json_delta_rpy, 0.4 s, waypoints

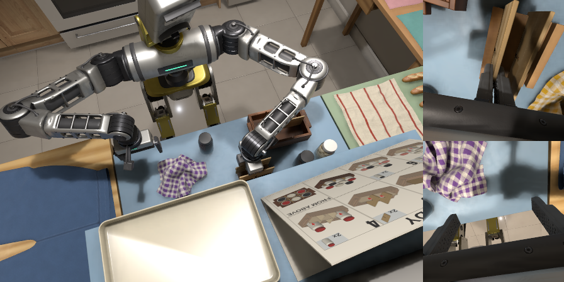R 327 -187 981, 0 0 -100, 0 -100 0, 110. L 444 156 884, 0 0 -100, 100 0 0, 5. Base. Camera 713 -22 1849, -38 7 -92, 28 96 -4

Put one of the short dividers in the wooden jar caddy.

{"right": {"position": {"x": -0.1, "y": -0.1, "z": 0.1}}, "left": {"position": {"x": -25.5, "y": 13.6, "z": 89.5}, "rotation": {"roll": 0.4, "pitch": 0.1, "yaw": -10.3}, "grip": 0.00}}
